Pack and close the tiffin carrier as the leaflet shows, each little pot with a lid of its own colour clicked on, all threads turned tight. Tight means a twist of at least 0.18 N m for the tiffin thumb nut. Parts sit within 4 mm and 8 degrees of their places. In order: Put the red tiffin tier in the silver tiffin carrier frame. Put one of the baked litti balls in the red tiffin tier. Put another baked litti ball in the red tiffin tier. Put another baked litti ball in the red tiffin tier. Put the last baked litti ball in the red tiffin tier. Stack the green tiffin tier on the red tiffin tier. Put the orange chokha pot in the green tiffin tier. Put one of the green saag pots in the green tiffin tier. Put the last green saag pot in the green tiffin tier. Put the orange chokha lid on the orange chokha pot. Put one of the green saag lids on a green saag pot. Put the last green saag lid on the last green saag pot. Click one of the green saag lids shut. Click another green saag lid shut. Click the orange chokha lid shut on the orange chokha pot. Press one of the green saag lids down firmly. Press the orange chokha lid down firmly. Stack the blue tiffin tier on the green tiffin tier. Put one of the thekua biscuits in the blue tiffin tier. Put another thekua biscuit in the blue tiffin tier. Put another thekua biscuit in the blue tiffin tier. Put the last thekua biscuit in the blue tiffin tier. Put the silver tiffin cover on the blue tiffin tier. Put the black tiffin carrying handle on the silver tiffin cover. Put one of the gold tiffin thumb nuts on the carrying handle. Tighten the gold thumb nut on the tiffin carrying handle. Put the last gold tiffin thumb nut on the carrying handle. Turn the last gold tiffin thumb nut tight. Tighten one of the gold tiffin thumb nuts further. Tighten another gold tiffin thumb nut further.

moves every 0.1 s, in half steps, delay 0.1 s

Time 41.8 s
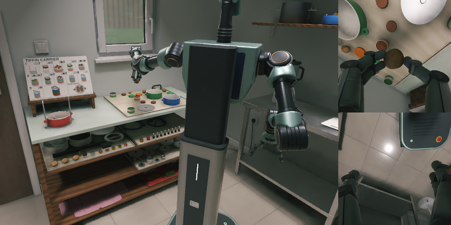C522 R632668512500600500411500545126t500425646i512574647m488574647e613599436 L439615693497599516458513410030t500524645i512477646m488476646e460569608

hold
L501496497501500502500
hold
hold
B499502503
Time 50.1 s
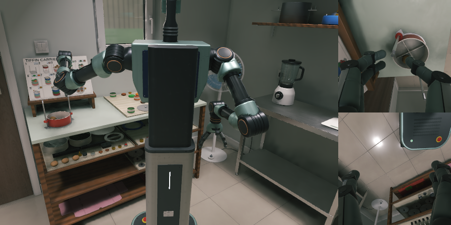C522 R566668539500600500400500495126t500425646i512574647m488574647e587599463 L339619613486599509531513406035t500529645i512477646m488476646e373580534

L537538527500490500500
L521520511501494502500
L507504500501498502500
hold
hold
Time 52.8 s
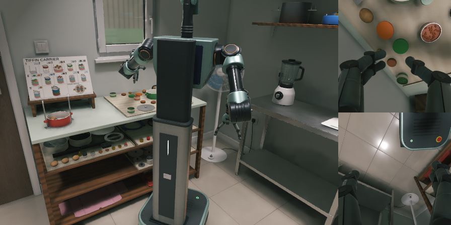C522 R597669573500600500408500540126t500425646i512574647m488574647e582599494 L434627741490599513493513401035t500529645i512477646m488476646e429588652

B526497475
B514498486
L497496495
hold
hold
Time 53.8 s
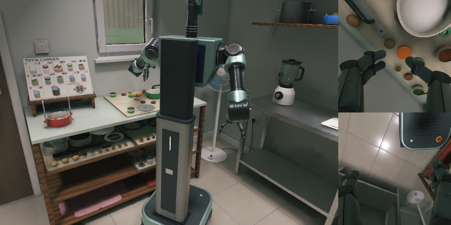C522 R602668576500600500411500545126t500425646i512574647m488574647e582599500 L451627754491599514487513402035t500529645i512477646m488476646e443588669

L495514508t500502500i500494500m500495500
L492538521t500507500i500489500m500490500
L487564533
L486582539500498500500
L489592528
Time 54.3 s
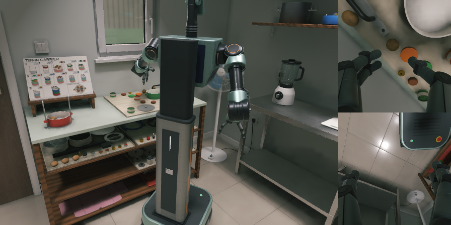C522 R602668576500600500411500545126t500425646i512574647m488574647e582599500 L448640761492599514488513402051t500535645i512467646m488467646e451588673

L494586513
L498566504
L499546498
L501522497
L501506497
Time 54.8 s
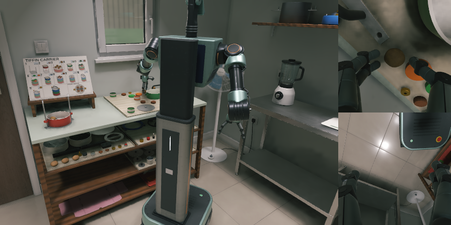C522 R602668576500600500411500545126t500425646i512574647m488574647e582599499 L447656763491599514488513402052t500535645i512466646m488466646e456588676

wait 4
L499496498
hold
hold
hold
Lt500492500i500508500m500508500
Lt500488500i500511500m500512500
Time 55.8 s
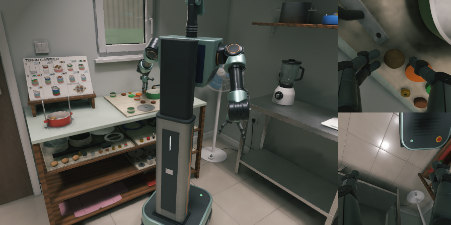C522 R602668576500600500411500545126t500425646i512574647m488574647e582599500 L447657763491599514488513402052t500535645i512466646m488466646e457588676

Lt500488500i500511500m500512500
Lm500507500
Lt500497499i500501500m500502499
Lt500492497i500504499m500505498
Lt500488495i500508497m500509497
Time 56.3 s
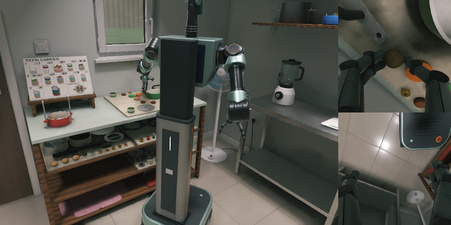C522 R602668576500600500411500545126t500425646i512574647m488574647e582599499 L447657763491599514488513402032t500525645i512475647m488476646e457588676

hold
L501486497t500488496i500511497m500510497
L501466497t500489497
L499442498
L501418497
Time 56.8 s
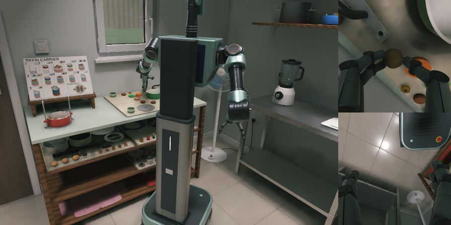C522 R602668576500600500411500545126t500425646i512574647m488574647e582599499 L447652763491599514488513402030t500523645i512476646m488477646e455589675

L501400497
L501392497
L501386497
L501388497
L501390497
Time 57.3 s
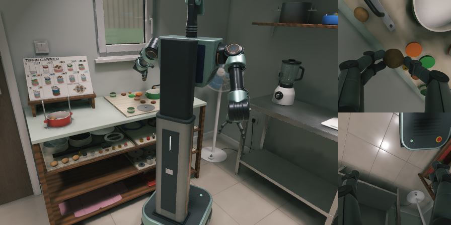C522 R602668576500600500411500545126t500425646i512574647m488574647e582599499 L447625763491599515488513402030t500523645i512476646m488477646e450584676

L501396497
L501414497
L501434497
L501460497
L501482497
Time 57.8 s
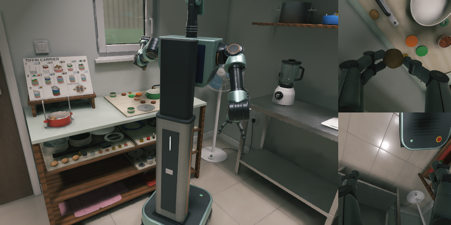C522 R602668576500600500411500545126t500425646i512574647m488574647e582599500 L447602763491599514488513402030t500523645i512476646m488477646e450575681

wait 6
L501498497
hold
hold
B499500501
B495501508
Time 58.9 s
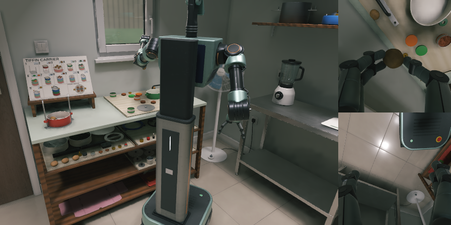C522 R602668576500600500411500545126t500425646i512574647m488574647e582599499 L447602763491599514488513402030t500523645i512476646m488477646e450575681

B486502520
B476502535
L494494490 B467503548
B460503559
B455504566
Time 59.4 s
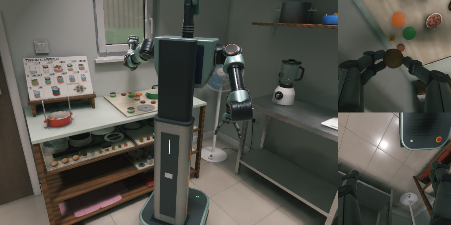C522 R593668575500600500405500532126t500425646i512574647m488574647e585598496 L413602737489599513502513401030t500523645i512476646m488477646e427575657

B452503571
B452503572
B453503570
B455503567
B461503559
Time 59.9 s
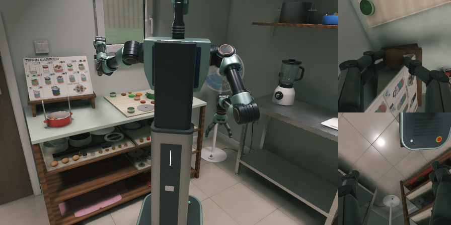C522 R579668571500600500400500508126t500425646i512574647m488574647e589599493 L365602685487599510526513404030t500523645i512476646m488477646e402575616

B470503546
B479502532
B488501519
hold
L503500505
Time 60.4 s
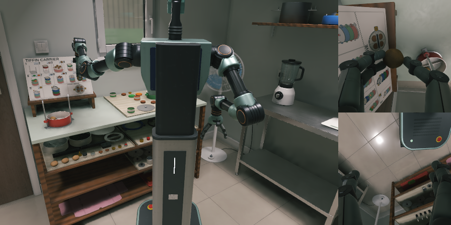C522 R572668566500600500400500495126t500425646i512574647m488574647e593599491 L345601651485599508538513409030t500523645i512476646m488477646e388575583

hold
hold
hold
hold
hold
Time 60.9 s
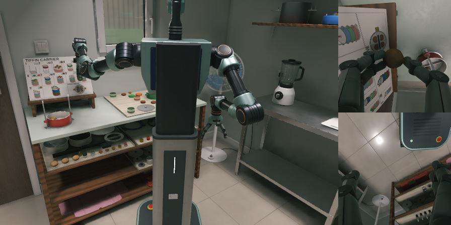C522 R572668567500600500400500495126t500425646i512574647m488574647e593599491 L345602652485599508538513409030t500523645i512476646m488477646e388575583

hold
Li500511497m500508499
hold
L497500490500508500500
L488508477500522500500
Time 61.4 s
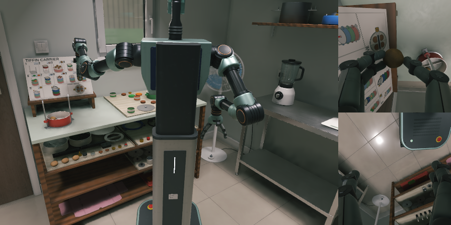C522 R572668567500600500400500495126t500425646i512574647m488574647e593599491 L345602653485599508538513408030t500523645i512476646m488477647e388575583

L476516461500542500500
L464526445500560500500
L456534435502574499500
L452538428502582499500
L455538429500580500500
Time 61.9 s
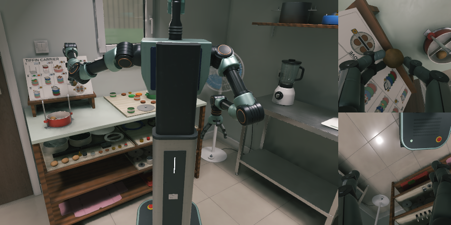C522 R572668567500600500400500495126t500425646i512574647m488574647e593599491 L336609640491599514487513402030t500523645i512476646m488477647e379575567

L457540428500582500500
L459540429500582500500
L459542429500580500500
L465544430500580500500
L468548431500578500500
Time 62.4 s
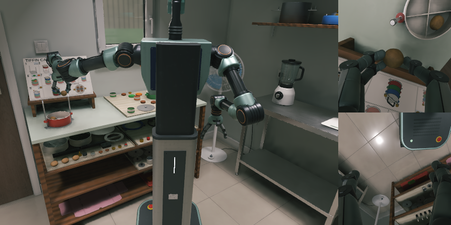C522 R572668567500600500400500495126t500425646i512574647m488574647e593599491 L324622621504599516423513438030t500523645i512476646m488477647e371567549

L477552432500572500500
L489562432500568500500
L503558442499552503500
L519546463501528502500
L524526481500508500500
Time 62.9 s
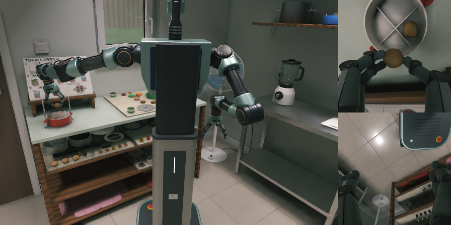C522 R572668567500600500400500495126t500425646i512574647m488574647e593599491 L322638603512599512401513492030t500523645i512476646m488477647e370565541

L515510493
L506500499
hold
hold
L499496503500492500500
